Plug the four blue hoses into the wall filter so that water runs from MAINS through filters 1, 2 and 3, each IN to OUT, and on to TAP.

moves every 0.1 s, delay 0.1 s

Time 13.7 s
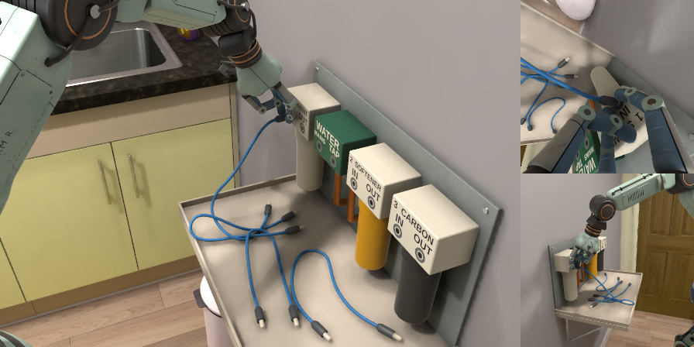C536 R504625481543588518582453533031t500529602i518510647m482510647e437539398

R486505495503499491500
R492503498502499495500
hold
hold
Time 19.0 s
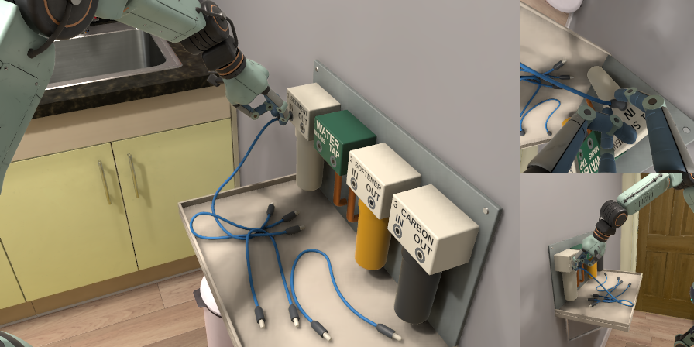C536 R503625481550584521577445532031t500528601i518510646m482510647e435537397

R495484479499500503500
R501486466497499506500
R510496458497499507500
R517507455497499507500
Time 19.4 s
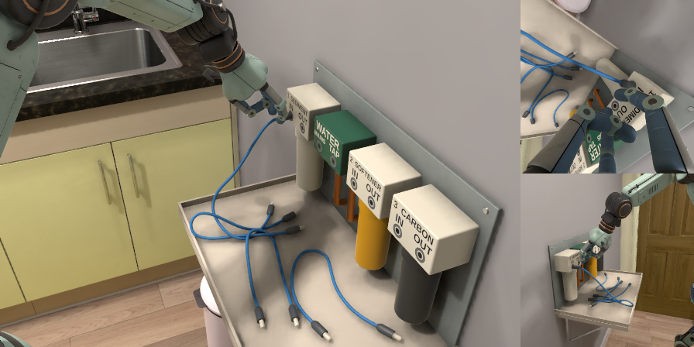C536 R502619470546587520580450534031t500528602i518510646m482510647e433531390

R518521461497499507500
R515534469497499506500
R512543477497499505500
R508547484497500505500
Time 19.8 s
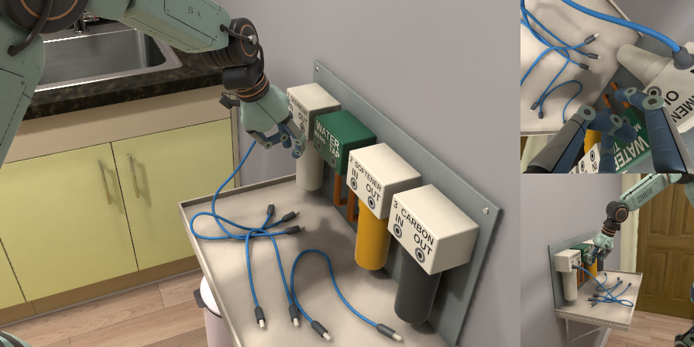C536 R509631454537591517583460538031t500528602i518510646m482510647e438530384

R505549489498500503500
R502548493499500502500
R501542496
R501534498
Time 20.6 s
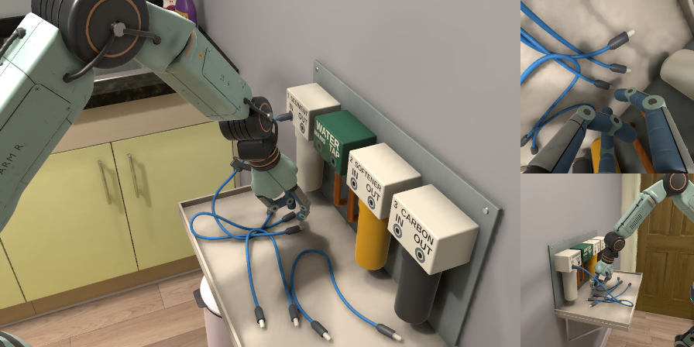C536 R511663449533593514585464539031t500528602i518510646m482510647e450544393

hold
hold
hold
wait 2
R498507500
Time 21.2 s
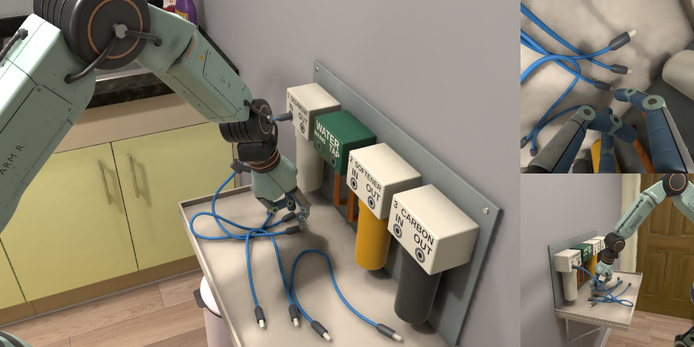C536 R511663449533593514585464539031t500528602i518510646m482510647e450544393

R496514500500500501500
R495517500
R497518499500501501500
R498516499
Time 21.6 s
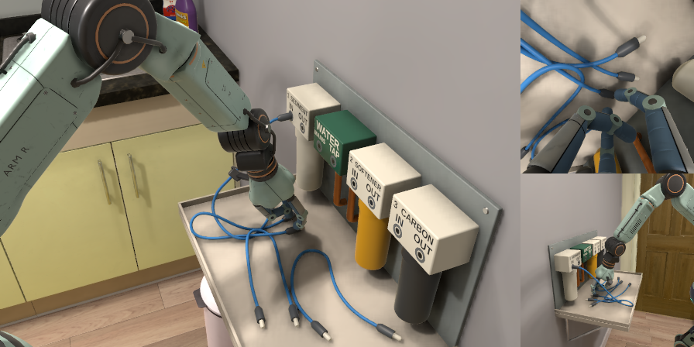C536 R510669449532594514585465539031t500528602i518510646m482510647e452546394

R499511500
R499506500
hold
hold
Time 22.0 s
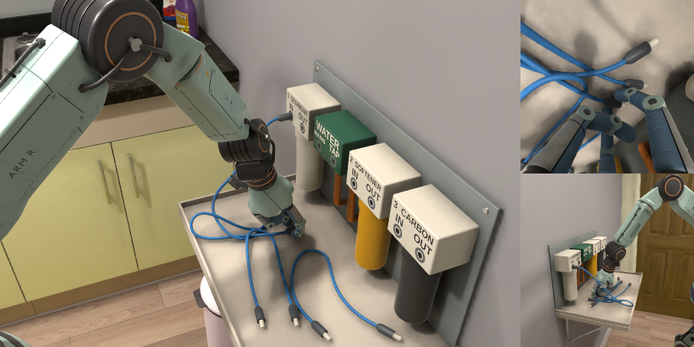C536 R509673449531594514586466538031t500528602i518510646m482510647e453549396

hold
Ri494497501m506496501
hold
Ri494497500m507496500
Ri494496499m506497499
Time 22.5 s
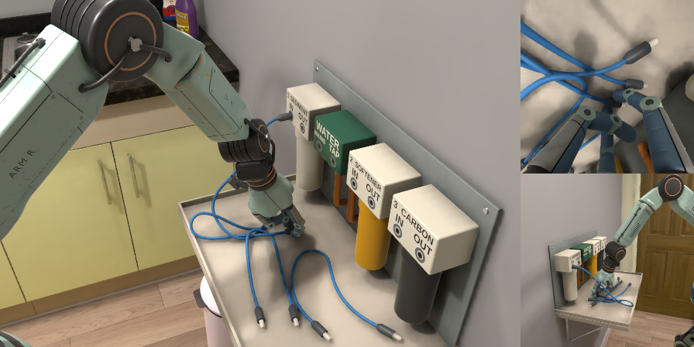C536 R509673449531594514586466538025t500528602i514508647m486508648e453549396

Ri492496498m509496497
Ri492497499m510496497
Ri491497498m511496496
Ri489497497m512496495
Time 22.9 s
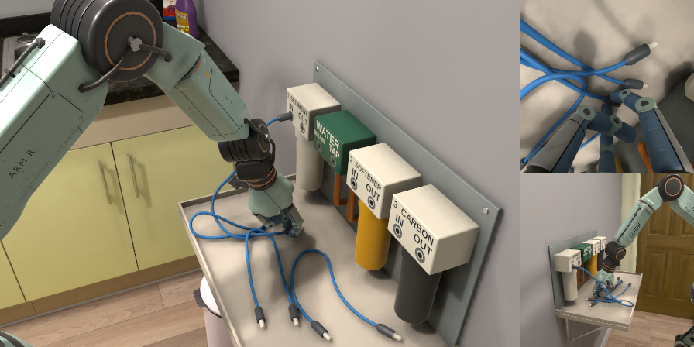C536 R510673449532594514586466538022t500528602i513506648m488506648e453549396

Ri486497495m514496494
Ri484497492m516496492
hold
hold
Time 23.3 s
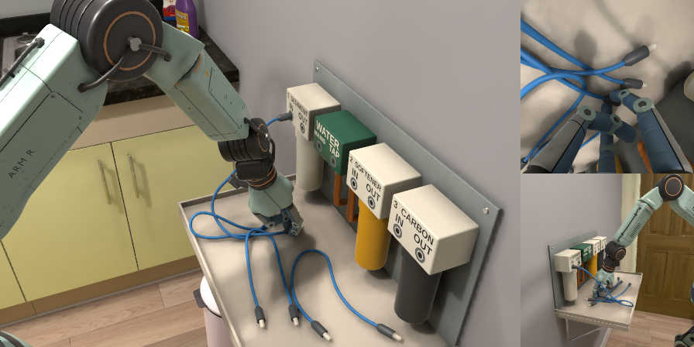C536 R510673449532594514586465538021t500528602i513506649m488506648e453549396

R497493499
R493482498
R489470498
R486461500
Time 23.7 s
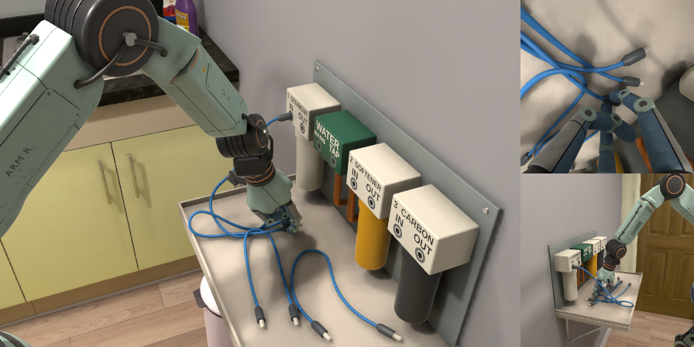C536 R508669449532594514586465538020t500528602i512505648m488505648e451546395

R486456504500501499500
R486454508501501499500
R488453513501501499500
R490453517500501498500
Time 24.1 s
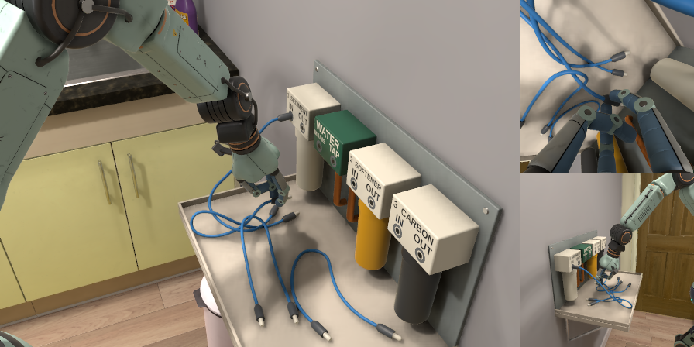C536 R501648451533593515586464537020t500528602i512505648m488505648e440533387

R493455520
R495459522500500499500
R501467521501501498500
R507476519501501498500
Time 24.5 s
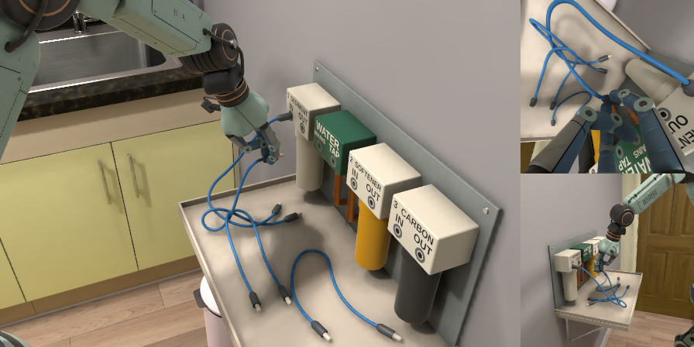C536 R498631458535593515585462536020t500528602i512505648m488505648e435529386

R511488515
R511497510
R508500505
R503500502501500499500
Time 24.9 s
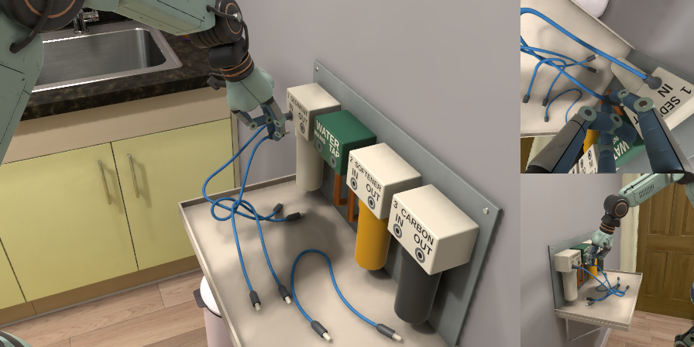C536 R502624465536592515585461535020t500528602i512505648m488505648e436531388

hold
R500500500
hold
hold
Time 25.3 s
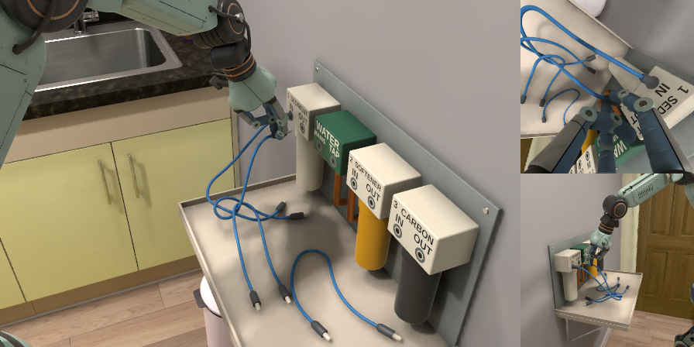C536 R503624465537591516585460535020t500528602i512505648m488505648e436531389

hold
hold
hold
hold
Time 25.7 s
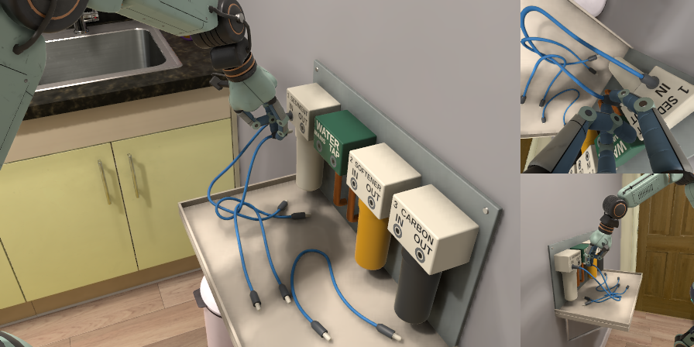C536 R503624465537591516585459535020t500528602i512505648m488505648e436532389

hold
R506499501498499503500
R512497503497497506500
R513498504498497505500
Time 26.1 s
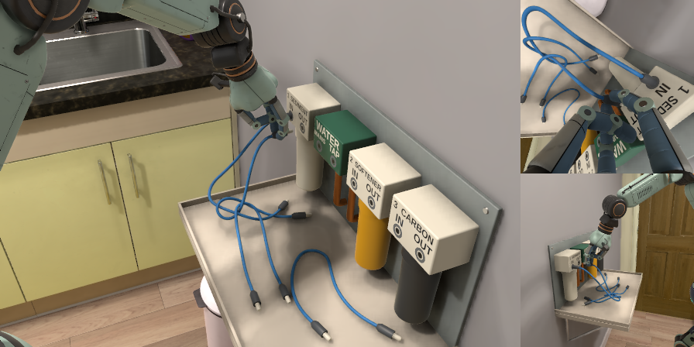C536 R503624465536592515585461536020t500528602i512505648m488505648e437532389

R511499503499498503500
R506500502
R504500502
R503500501
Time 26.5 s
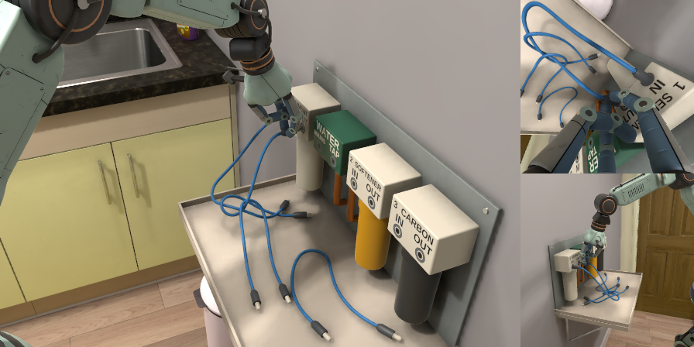C536 R508623467530594514586467540020t500528602i512505648m488505648e441536392

R503500501
hold
hold
hold
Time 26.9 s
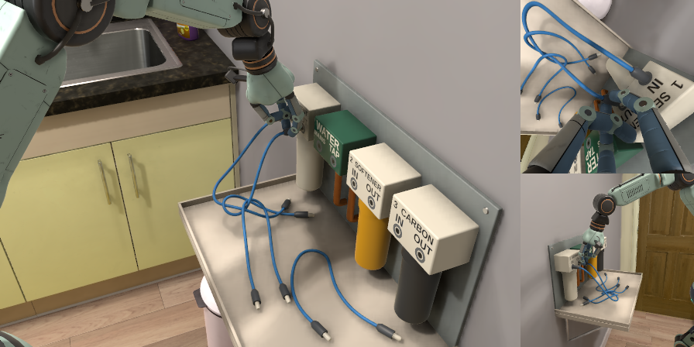C536 R509623467530594514586467539020t500528602i512505648m488504648e441537392

hold
R504500501
R507500502
R508500503
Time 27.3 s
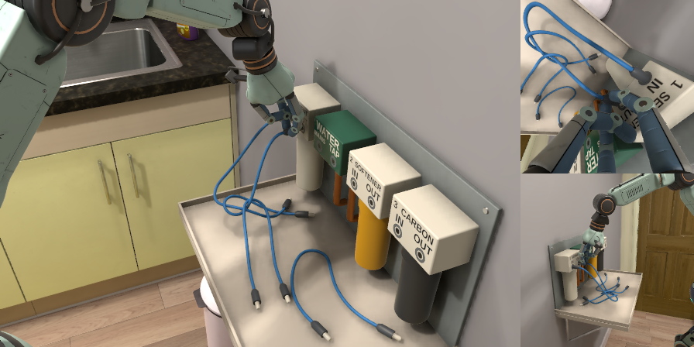C536 R509623467530594514586467539019t500528602i513504648m489504648e442537392

R508500503
R506500503
R504501502
hold
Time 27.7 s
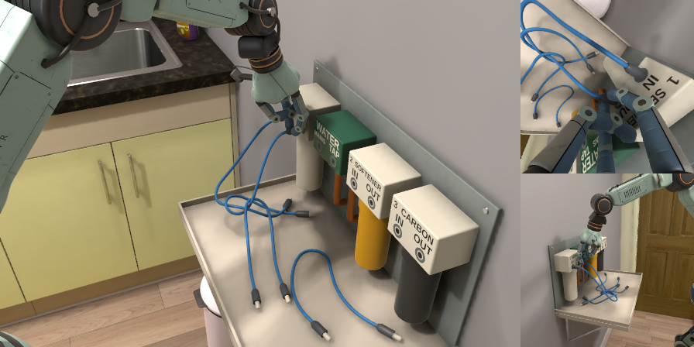C536 R511623468530594514586467540019t500528602i513500647m489500647e443539393

hold
hold
hold
hold
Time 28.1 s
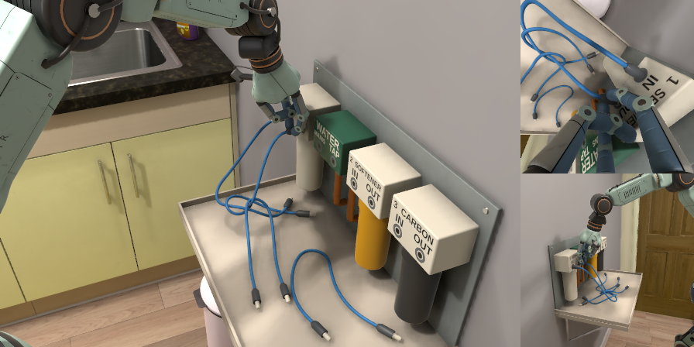C536 R511623468530594514586467540019t500528602i513500647m489500647e443539393

hold
hold
Rt500499497i506504500m494504500
hold
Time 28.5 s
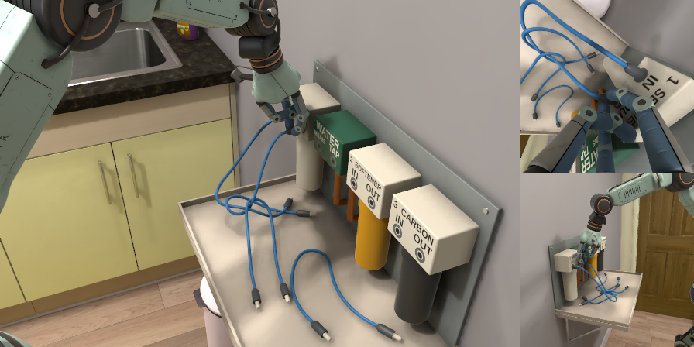C536 R511623468530594514586467540019t500528602i513500647m489500647e443539393

Rt500500499i506504500m494504500
R501501500499500500500i506505499m494504499
Ri503505500m495506500
R499500500t500500501i500505500m498506500
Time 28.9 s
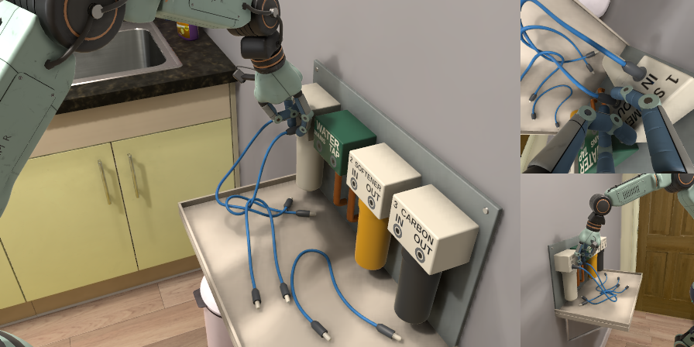C536 R512623469530594513586467540028t500528600i519505646m482505646e443539394

Rt500500502i499504501m500504501
Rm501502501
Ri499501500
hold
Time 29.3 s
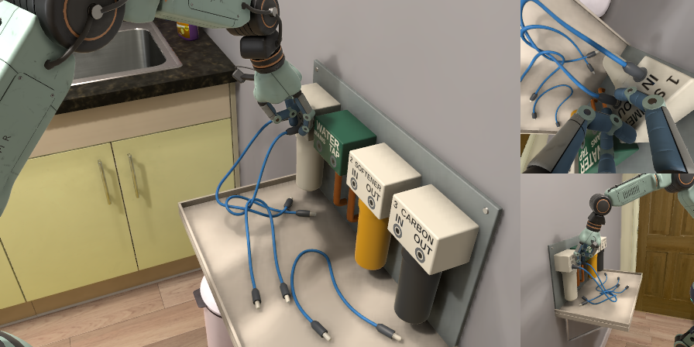C536 R512623469530594513586467540031t500528602i519510647m481510646e443539394

Rt500500501
Rt500500502
hold
R496501499502501497500t500501502
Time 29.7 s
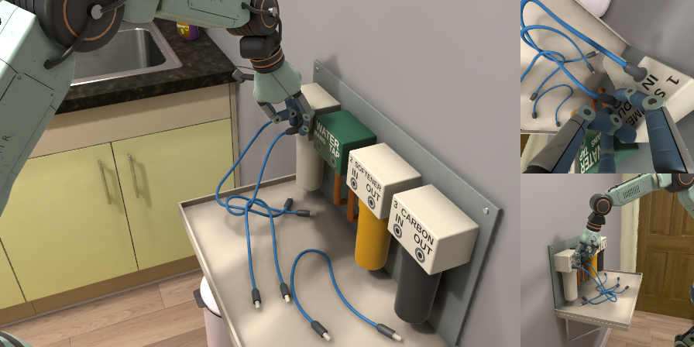C536 R512623469530594513586467540031t500528602i519510647m481510647e443539394

R492503498504502493500t500500499
R489504496504502490500t500500499
R489504496505502489500
R490503497505502490500
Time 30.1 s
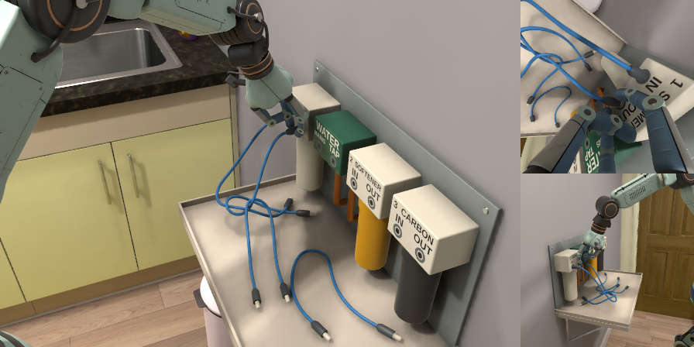C536 R509625467541589517582455535031t500529602i519510647m481510647e438533390

R491503498504501492500
R494502499
R497501500
hold
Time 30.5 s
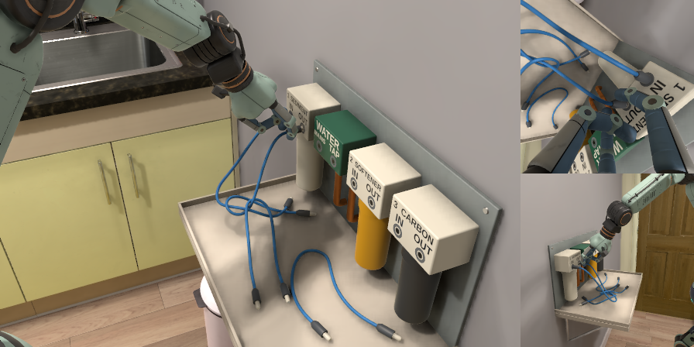C536 R506625467550584521578446532031t500528603i519510647m481510647e435531389

hold
Ri493497501m507497500
Ri489494496m512494496
Ri488494495m512494495
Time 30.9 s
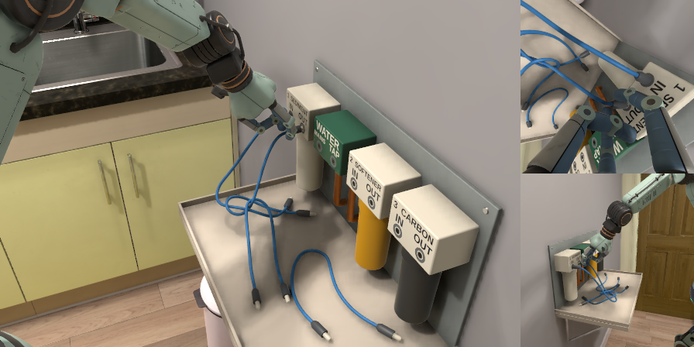C536 R506625467550584521578446532027t500529602i516509647m484509647e435531389

Ri487493494m512493494
Ri489494495m512493493
Ri489494495m513493492
Ri487494492
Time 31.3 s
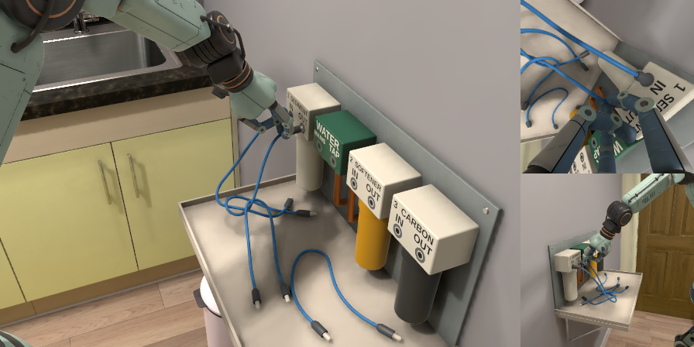C536 R506626467550584521578446532015t500528603i508503644m491504644e435531389

Rt500499497
hold
Ri488496492m512496492
hold
Ri488496493m512496493
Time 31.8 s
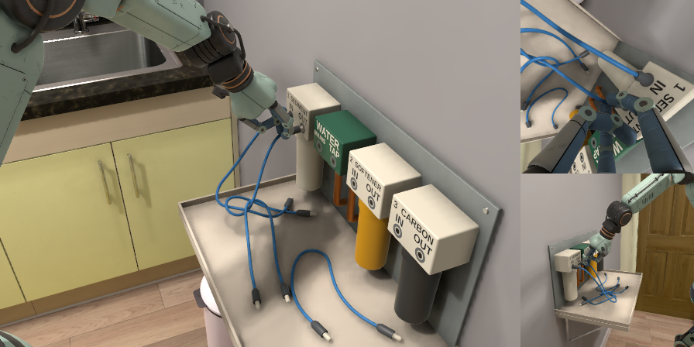C536 R506626467550584521578446532014t500528600i508502643m490503644e435531389

R500500500
R503499501
R506499502
R509499503t500501503
R510499504t500501502i489500495m511500495
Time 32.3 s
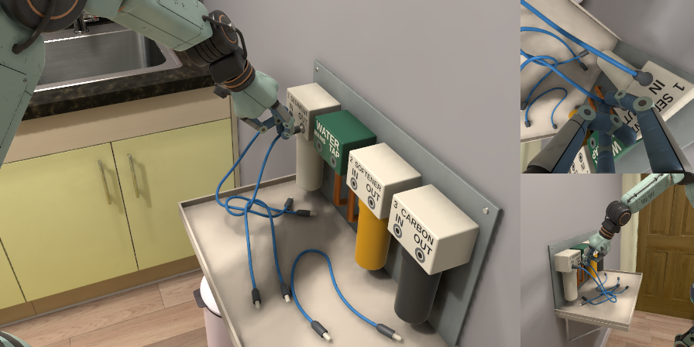C536 R507625467550584521578446532014t500527600i508499643m490500643e436532389

R511500504t500500499i489503496m511503496
R512500505i490505497m510505497
R514500505i491507499m509508499
R515500505i488506496m512506496
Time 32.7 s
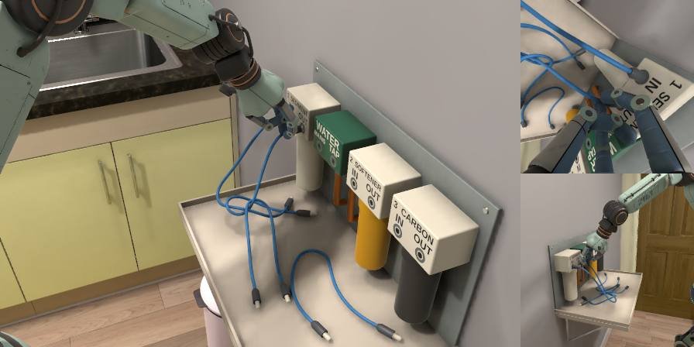C536 R510625468549585521578447532018t500528600i508492640m490492640e438534391

R513501505
hold
hold
R508502503
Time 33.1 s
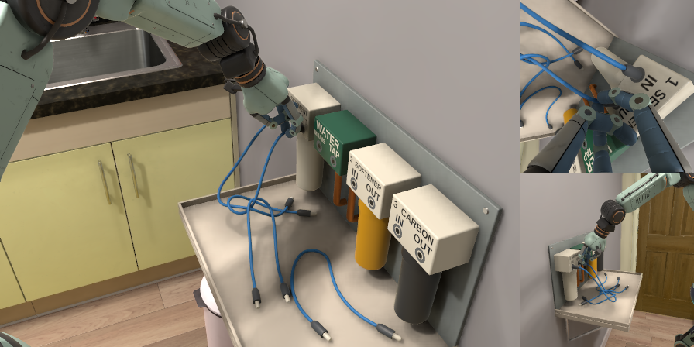C536 R512624469549585521578447532021t500528599i507489638m490490638e438534391

hold
R503503501
R498503499
R494503497
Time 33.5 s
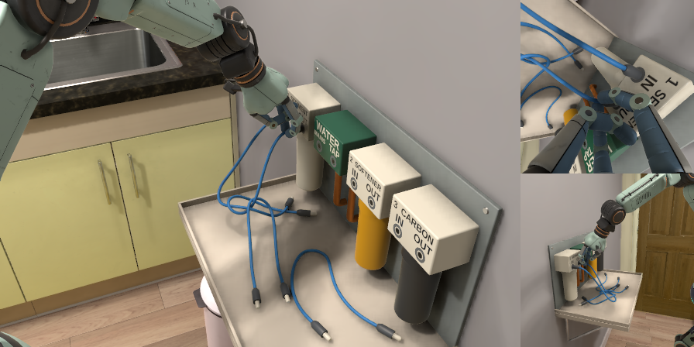C536 R511624469549584521578446532020t500528599i507490638m490491639e438534391

R492503497
R494502498i487503495m513503495
Ri486499493m514499493
Ri486497491m515496491
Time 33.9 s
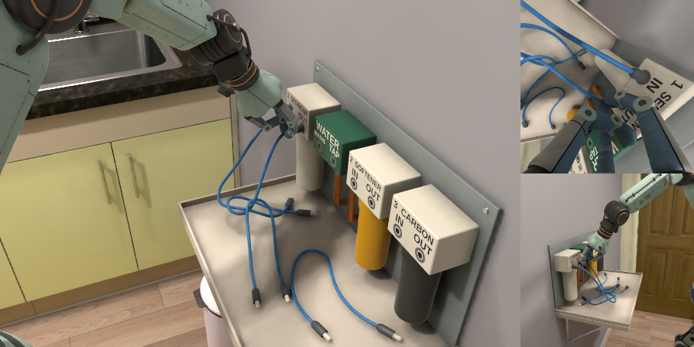C536 R509625468550584521578446532014t500528599i507499642m490500642e437532390

Rt500500501i485496490m516496490
Rt500500502i506504500m494504500
Rm494504499
Ri506504499
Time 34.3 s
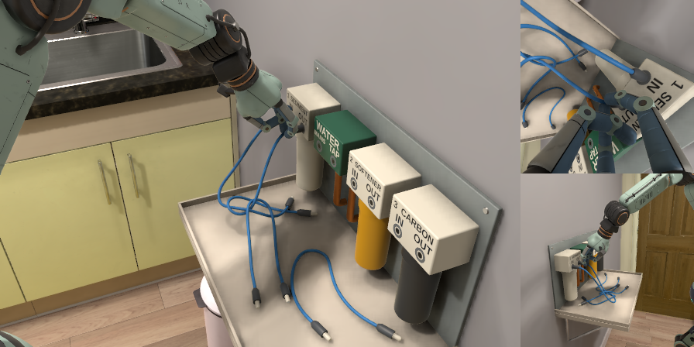C536 R509625468550584521578446532014t500528600i508500642m490501642e436532390

Rt500500498i507505500m493505500
Ri508507503m493506503
Ri505506504m497505504
Ri501503503m500503503
